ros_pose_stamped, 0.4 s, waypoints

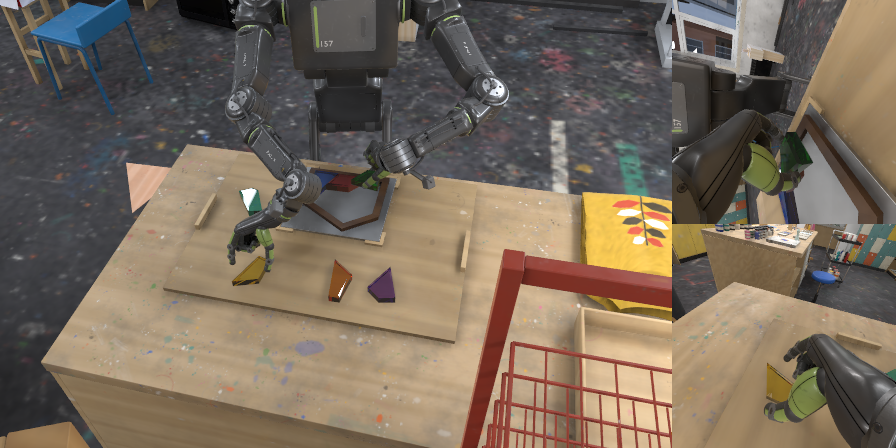R 663 -212 62, 44 -12 -89, -26 -96 1, 47, tips 15 4 124, 15 89 126, 6 43 74, -10 40 66, -22 39 60. L 383 63 73, -17 -54 -83, 95 -30 0, 30, tips 15 -15 124, 15 -75 125, 6 -45 62, -10 -43 56, -22 -42 51. Base. Camera 1580 54 1111, -70 -5 -71, -3 100 -4
right_pose: {position: {x: 0.6631, y: -0.2120, z: 0.0624}, orientation: {x: 0.964, y: -0.129, z: 0.231, w: 0.034}}
right_gripper: {position: 0.0469}
right_thumb: {thumb_x: 0.0149, thumb_y: 0.0043, thumb_z: 0.1242}
right_index: {index_x: 0.0151, index_y: 0.0891, index_z: 0.1258}
right_middle: {middle_x: 0.0062, middle_y: 0.0433, middle_z: 0.0739}
right_ring: {ring_x: -0.0100, ring_y: 0.0401, ring_z: 0.0660}
right_little: {little_x: -0.0216, little_y: 0.0389, little_z: 0.0596}
left_pose: {position: {x: 0.3832, y: 0.0633, z: 0.0734}, orientation: {x: 0.770, y: 0.566, z: -0.238, w: 0.173}}
left_gripper: {position: 0.0305}
left_thumb: {thumb_x: 0.0150, thumb_y: -0.0148, thumb_z: 0.1244}
left_index: {index_x: 0.0151, index_y: -0.0753, index_z: 0.1252}
left_middle: {middle_x: 0.0064, middle_y: -0.0454, middle_z: 0.0625}
left_ring: {ring_x: -0.0100, ring_y: -0.0426, ring_z: 0.0558}
left_little: {little_x: -0.0220, little_y: -0.0421, little_z: 0.0509}
base: {forward: 0.0000, left: 0.0000, turn_left: 0.000}

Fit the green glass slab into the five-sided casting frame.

right_gripper: {position: 0.0470}
right_thumb: {thumb_x: 0.0150, thumb_y: 0.0037, thumb_z: 0.1241}
right_index: {index_x: 0.0152, index_y: 0.0894, index_z: 0.1253}
right_middle: {middle_x: 0.0063, middle_y: 0.0435, middle_z: 0.0738}
right_ring: {ring_x: -0.0100, ring_y: 0.0400, ring_z: 0.0659}
right_little: {little_x: -0.0214, little_y: 0.0389, little_z: 0.0597}
left_pose: {position: {x: 0.3817, y: 0.0621, z: 0.0725}, orientation: {x: 0.779, y: 0.553, z: -0.241, w: 0.171}}
left_gripper: {position: 0.0155}
left_thumb: {thumb_x: 0.0161, thumb_y: -0.0333, thumb_z: 0.1213}
left_index: {index_x: 0.0170, index_y: -0.0573, index_z: 0.1212}
left_middle: {middle_x: 0.0064, middle_y: -0.0450, middle_z: 0.0627}
left_ring: {ring_x: -0.0102, ring_y: -0.0428, ring_z: 0.0556}
left_little: {little_x: -0.0214, little_y: -0.0417, little_z: 0.0511}
base: {forward: 0.0000, left: 0.0003, turn_left: 0.000}
